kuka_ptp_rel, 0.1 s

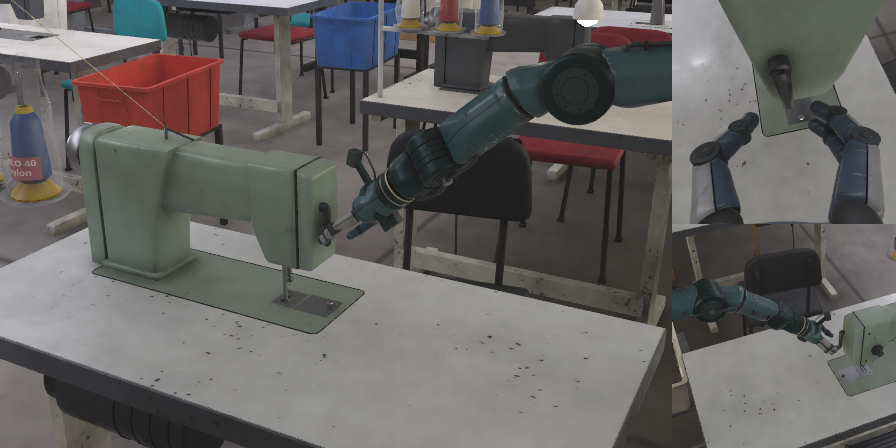R joints -68 67 91 40 113 -5 -12, 709 127 155, 73 -7 -68, -16 -98 -7, 46, tips 0 -31 123, 10 30 123, -10 29 123. Torso joints 815. Camera 90 1220 685, 46 -80 -38, -87 -49 -1

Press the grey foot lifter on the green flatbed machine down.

PTP_REL {A1 -6.87, A2 7.35, A3 -3.60, A4 3.77, A5 -0.54, A6 0.40, A7 0.24}
GRIP(91.7)
SET_thumb({thumb_x 0.0, thumb_y -8.5, thumb_z 0.1})
SET_index({index_x 0.0, index_y 8.2, index_z -0.2})
SET_middle({middle_x 0.0, middle_y 7.8, middle_z 0.2})
